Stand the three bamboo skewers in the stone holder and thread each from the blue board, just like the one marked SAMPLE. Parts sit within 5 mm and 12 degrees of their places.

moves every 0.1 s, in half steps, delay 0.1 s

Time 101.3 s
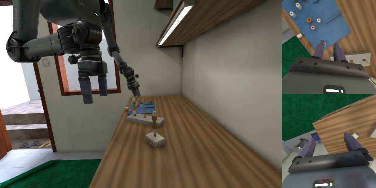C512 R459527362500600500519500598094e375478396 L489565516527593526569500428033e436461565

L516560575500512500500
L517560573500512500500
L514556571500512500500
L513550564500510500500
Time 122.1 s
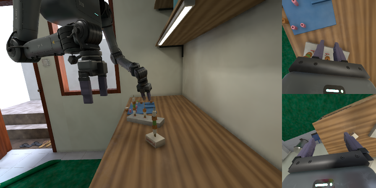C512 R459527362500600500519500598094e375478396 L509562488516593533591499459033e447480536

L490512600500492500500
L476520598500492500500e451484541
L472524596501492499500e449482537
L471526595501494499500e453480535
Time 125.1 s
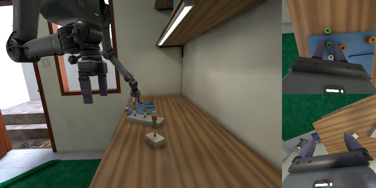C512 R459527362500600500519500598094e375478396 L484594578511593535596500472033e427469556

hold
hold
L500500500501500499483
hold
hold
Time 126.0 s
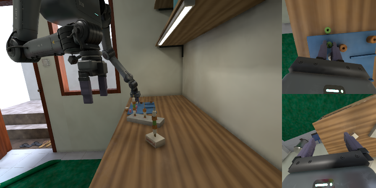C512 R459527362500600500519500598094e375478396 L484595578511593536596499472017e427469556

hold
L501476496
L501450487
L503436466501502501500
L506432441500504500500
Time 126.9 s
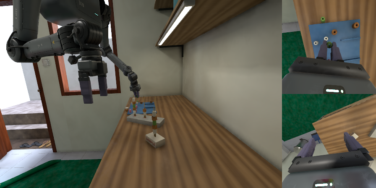C512 R459527362500600500519500598094e375478396 L486572558513593535594500467017e416460563

L511434415500506500500e492500497
L510434414500506500500e494506492
L508436412501506501500
L510436414501506501500
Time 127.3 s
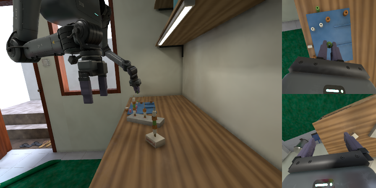C512 R459527362500600500519500598094e375478396 L488557539514593535593500463017e415461562

L511436412500506500500
L511440409500506500500
L511456404500506500500
L514472398499506501500
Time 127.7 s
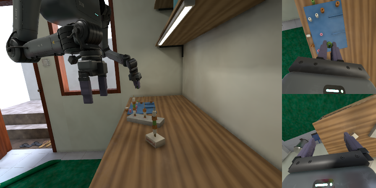C512 R459527362500600500519500598094e375478396 L490543520516593534591500458017e420466558

L514486395499506501500
L512496391500506500500
L512500391500506500500
L512500391500506500500
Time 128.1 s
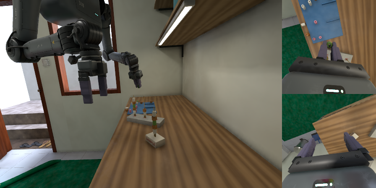C512 R459527362500600500519500598094e375478396 L493541496518593534589500454017e434475548

L511502392499506501500
L512502394499506501500
L511508398500504500500
L511514407500504500500
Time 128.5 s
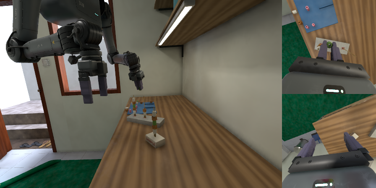C512 R459527362500600500519500598094e375478396 L496541472519593533587500450017e446482531

L508518432500504500500
L504518459497504500500
L501510482
hold
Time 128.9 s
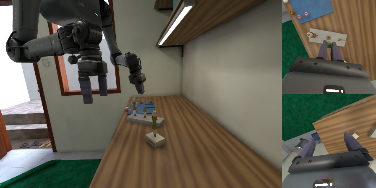C512 R459527362500600500519500598094e375478396 L498545459520593532585500448017e451484523

L500500500500500500500
hold
hold
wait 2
L506502508
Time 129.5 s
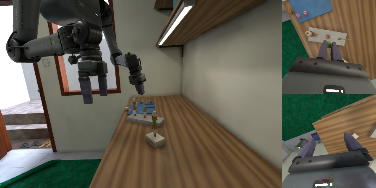C512 R459527362500600500519500598094e375478396 L498545459520593532585500448017e451484523

L510502516
L511502520
L511504520
L510506516
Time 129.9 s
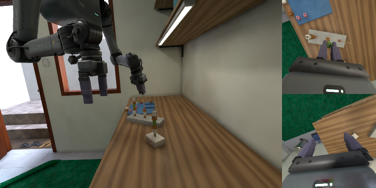C512 R459527362500600500519500598094e375478396 L500545463520593532585500448017e450483525

L509508511
L504512507
L501514501
L500520500
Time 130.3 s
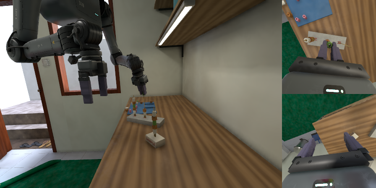C512 R459527362500600500519500598094e375478396 L501548465520593532585500448017e451483526

L500526500
L500538500
L499550499
L499564499
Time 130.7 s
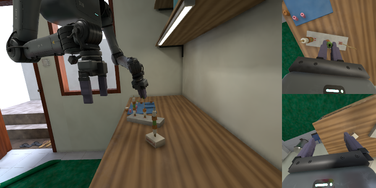C512 R459527362500600500519500598094e375478396 L501556465520593532585500448017e454483526

L499572499
L500562500
L500546500
L500528500
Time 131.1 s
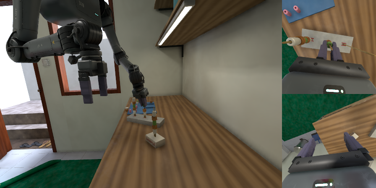C512 R459527362500600500519500598094e375478396 L501570465520593532585500448017e458482522

L500512500
L500504500
hold
hold
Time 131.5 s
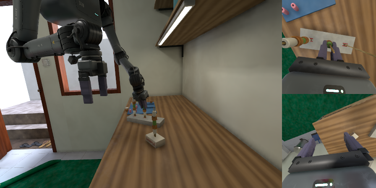C512 R459527362500600500519500598094e375478396 L501572465520593532585500448017e459482522

hold
hold
L500500500500500500512
hold
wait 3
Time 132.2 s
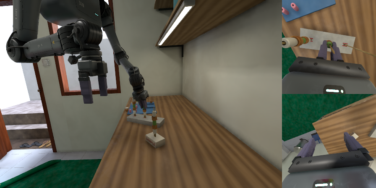C512 R459527362500600500519500598094e375478396 L501572464520593532585500448027e459482522

hold
hold
hold
L489492483500500500511
L472484469499500501500
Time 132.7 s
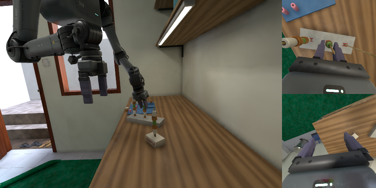C512 R459527362500600500519500598094e375478396 L500571463520593532585500448040e458482521

L445484468494500503500
L424488478490500504500
L409494500487500504500
L407500517486500503500
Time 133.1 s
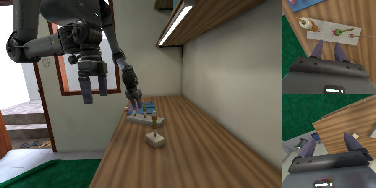C512 R459527362500600500519500598094e375478396 L484568458517595525585498448040e452483526

L415508540486500503500
L429514557487502501500
L451522575492502497500
L469526585497500494500
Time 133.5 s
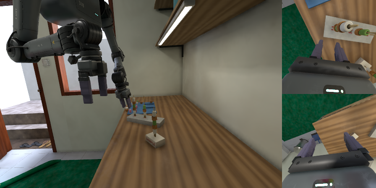C512 R459527362500600500519500598094e375478396 L469571471518597516585493447040e452477542

L479528589504500493500
L479528592507500490500e528470534
L480528593513498487500e531476520
L479528598517498486500e535486504
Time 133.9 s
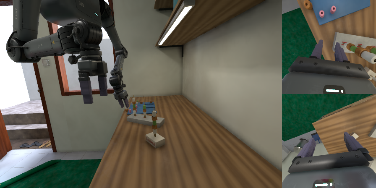C512 R459527362500600500519500598094e375478396 L464578491525594522585490448040e459470550

L483528596518498482500e534496489
L482526595523498480500
L483522588525498480500
L485518575521498482500
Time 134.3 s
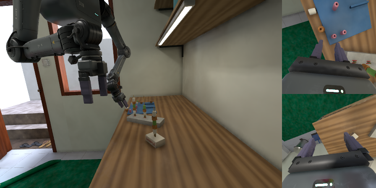C512 R459527362500600500519500598094e375478396 L460583512538585537584486447040e464470546

L489512557517498486500
L493508535511498491500
L496504516506498497500
hold
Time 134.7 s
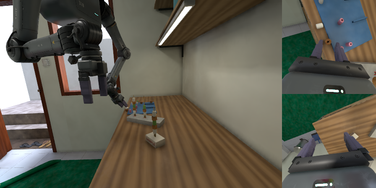C512 R459527362500600500519500598094e375478396 L458585521543578545583485447040e463473543

hold
hold
hold
L506502503497508503500
L516502507493514507500
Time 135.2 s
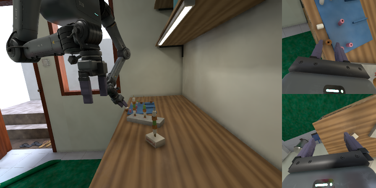C512 R459527362500600500519500598094e375478396 L458585521543579543582485445040e464472543

L525502511490522510500
L527502513489528514500
L531502514489530517500
L530502515490532516500e513464538
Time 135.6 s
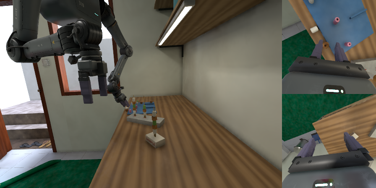C512 R459527362500600500519500598094e375478396 L465586524542586529571488431040e470465549

L525502514494534511500e499472535
L516502513500536508500e492482528
L507502507503536503500e486496514
L496502504507534496500e479510501
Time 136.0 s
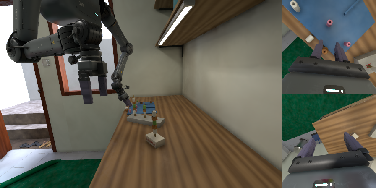C512 R459527362500600500519500598094e375478396 L469586527542589516551491414040e469461555

L482502499510532490500e469526489
L475502494511530483500e458538477
L469500492513528479500e445546468
L467500490511526477500e435548463
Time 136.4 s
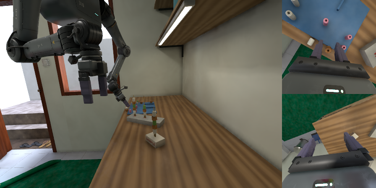C512 R459527362500600500519500598094e375478396 L464587526555583512529495404040e460468551

L470500490510524476500e431546462
L476498490508520475500e429540463
L482498490506516480500e441528469
L486498494504510487500e458516480
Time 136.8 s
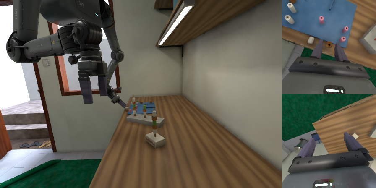C512 R459527362500600500519500598094e375478396 L458586523569572507512498401040e446476544

L494498500501504493500
hold
hold
hold
hold
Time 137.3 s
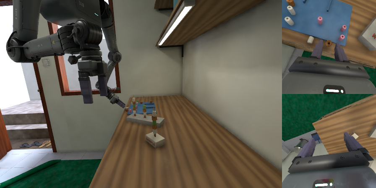C512 R459527362500600500519500598094e375478396 L457586523572570506510498401040e443477543

L504506501499500507500
L508510500496502513500e520484525
L513510501493502516500e521478532
L508514500494500517500e526476531
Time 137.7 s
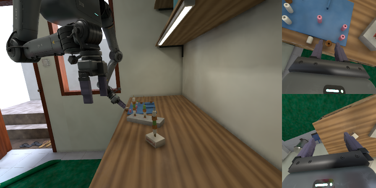C512 R459527362500600500519500598094e375478396 L459588524566575503510496401040e446474547

L510522499496500516500
L510528499496502510500
L508528500
L507526499500500503500
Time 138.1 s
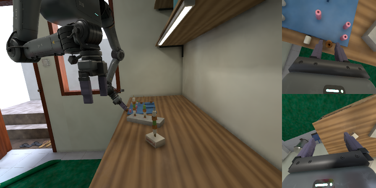C512 R459527362500600500519500598094e375478396 L461594524560580501510494401040e449473548

hold
L501504501
hold
L500500500500500500480
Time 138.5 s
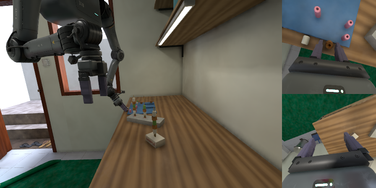C512 R459527362500600500519500598094e375478396 L462596523559580501510494401040e449474547

hold
hold
hold
hold
hold
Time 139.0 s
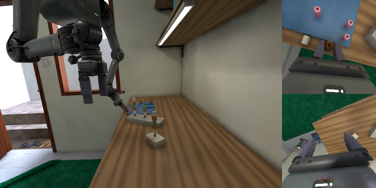C512 R459527362500600500519500598094e375478396 L462595523559580501510494401024e449474547

hold
hold
hold
L503478500500498500500
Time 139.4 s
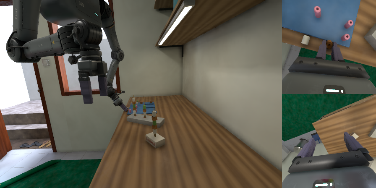C512 R459527362500600500519500598094e375478396 L461595523559580501510494401021e449474547

L507454496500496503500
L520436489500490506500
L532426479500482508500
L544424470501478510500e545454537
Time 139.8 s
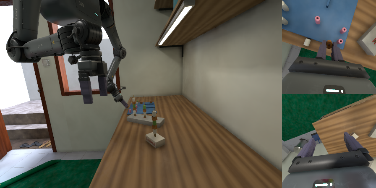C512 R459527362500600500519500598094e375478396 L465582521556583506518495402021e455466556

L549426467500476511500e543456531
L552426465499476510500e535458530
L552424465499478510500
L551424463499480510500
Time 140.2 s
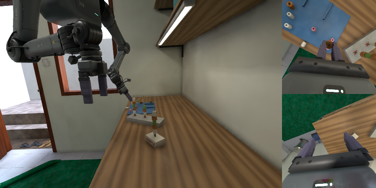C512 R459527362500600500519500598094e375478396 L477565513547587515536497407021e463457563

L549426465499482510500
L545432466497484508500
L542438469497486506500
L537448466497488506500
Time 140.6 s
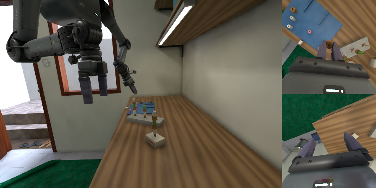C512 R459527362500600500519500598094e375478396 L487550506539590519548498412021e463450568

L531458457499490504500
L528464452499492504500
L525476438499492504500
L515494419499490504500
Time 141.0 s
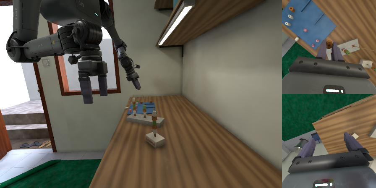C512 R459527362500600500519500598094e375478396 L493542495534592521554499416021e451460564

L514502401500490503500
L511506398499492501500
L508508404499496501500
L505508412
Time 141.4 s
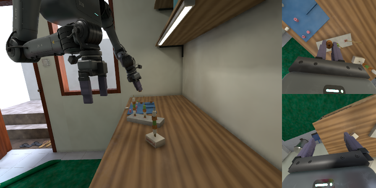C512 R459527362500600500519500598094e375478396 L495543473531592522558500419021e455473546

L505506426499498501500
L504504450
L501502473500500500500
hold
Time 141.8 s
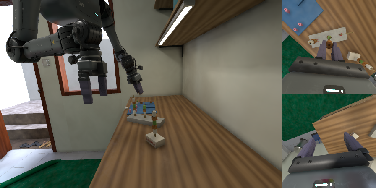C512 R459527362500600500519500598094e375478396 L496544461530593522559500419021e458478536

hold
hold
L500500500
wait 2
L507500504497500503500
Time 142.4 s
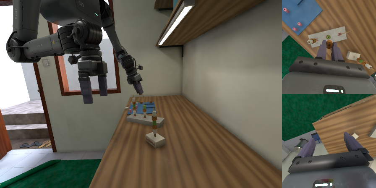C512 R459527362500600500519500598094e375478396 L496544461530593522559500419021e458478535

L514502508494500506500
L516504513494500509500
L517506514494500508500
L516506510494500506500
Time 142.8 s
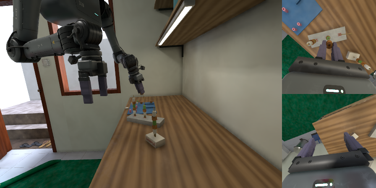C512 R459527362500600500519500598094e375478396 L499545463526595519559500419021e449480535

L511506508497500503500
L507510504
L501514501
L500520500
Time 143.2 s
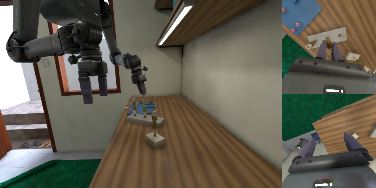C512 R459527362500600500519500598094e375478396 L501547464523596517559500419021e447481535

L501526501
L500538500
L499548501
L500548500
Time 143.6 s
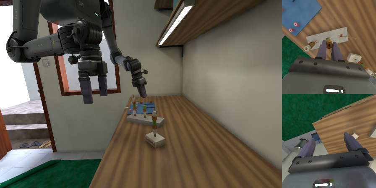C512 R459527362500600500519500598094e375478396 L501554465524596517559500419021e448481534

L501542499
L500532500
L499522501
L500514500
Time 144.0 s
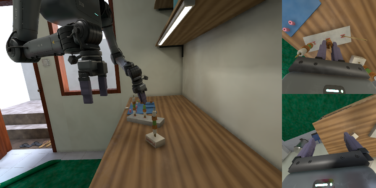C512 R459527362500600500519500598094e375478396 L501563465524596517559500419021e450481532

L500508497
L499504499
hold
hold
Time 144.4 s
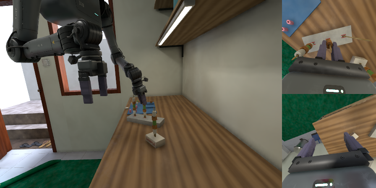C512 R459527362500600500519500598094e375478396 L501565465524596517559500419021e450481532

hold
L500500500500500500515
hold
hold
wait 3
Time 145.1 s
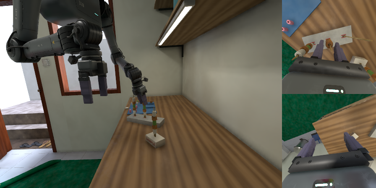C512 R459527362500600500519500598094e375478396 L501565465524596517559500419036e450481532

hold
hold
L496478496500500500497
L489454492
L483432492
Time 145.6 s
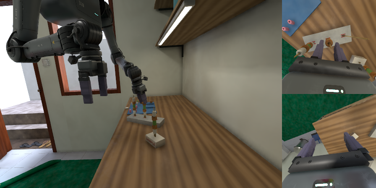C512 R459527362500600500519500598094e375478396 L500559463524596517559499419036e449481533

L476420499
L472434531501498501500
L472458565503496500500
L472480591
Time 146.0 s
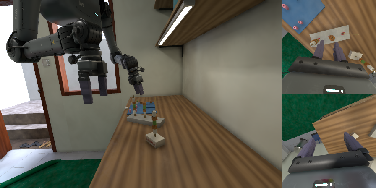C512 R459527362500600500519500598094e375478396 L494545470523596518560500420033e445478542

L478498599501498499500
L478514599503496497500
L478524596503496497500
L479534592501496499500e465456552
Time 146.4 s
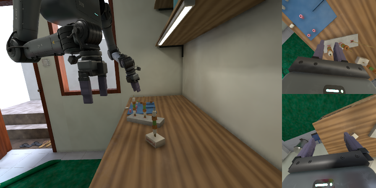C512 R459527362500600500519500598094e375478396 L489547491525595519562500421033e437467558

L478542591501496499500e463460543
L479546589
L480546591503498497500
L479544589503496497500
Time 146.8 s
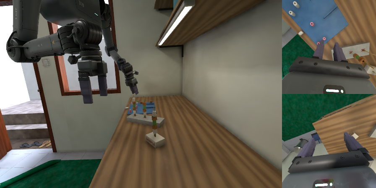C512 R459527362500600500519500598094e375478396 L484557512525594521564500423033e430459567

L480544588501496499500
L479546589501496499500
L479546589
L480544588501498499500
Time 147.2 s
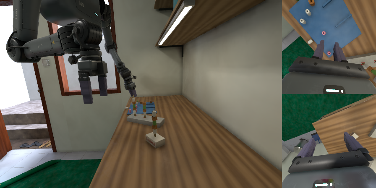C512 R459527362500600500519500598094e375478396 L479568531526594523566500425033e429452572

L479544589501496499500
L479544589503496497500
L479544589
L480542582501498499500
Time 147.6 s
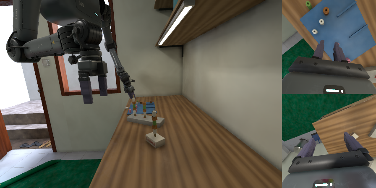C512 R459527362500600500519500598094e375478396 L475578552527593525567500426033e428450574

L483538574501496499500e489506494
L486530554
L489518537500498500500
L496508518
